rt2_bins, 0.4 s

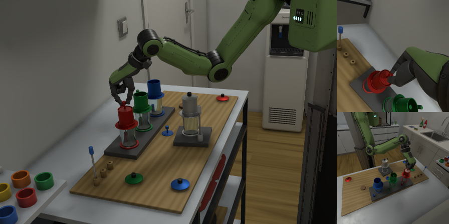R 559 -351 200, -6 -9 -99, 85 -52 0, 1, tips 15 35 124, 16 58 125, 7 44 67, -10 41 59. Base. Camera 959 793 709, -40 -81 -42, -88 47 -6

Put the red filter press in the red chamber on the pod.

0 128 128 115 128 129 131 255 128 128 128 128 128 128 128 128 128 128 128 128 128 128 128
